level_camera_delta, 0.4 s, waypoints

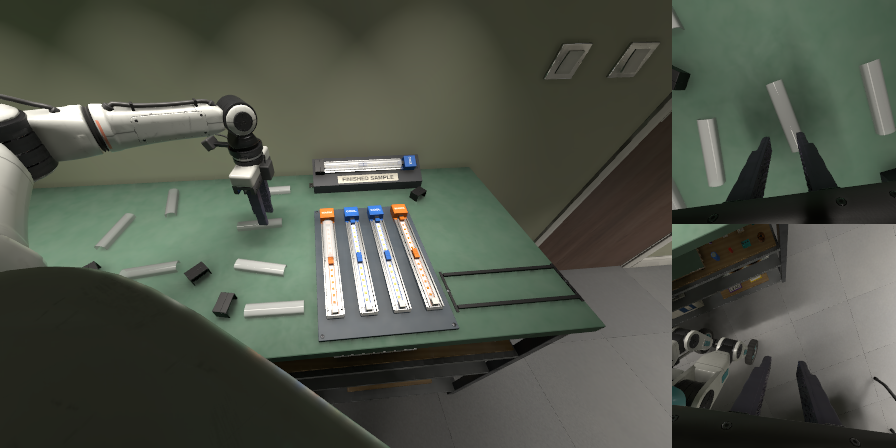R 441 346 -117, 0 100 0, 91 0 -43, 38. L -189 441 463, 0 100 0, 8 0 100, 38. Base. Head 30 46. Camera 498, 0 72 70, 100 0 0

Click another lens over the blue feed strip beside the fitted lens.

R500500500 L473506510500475501500 B500500500
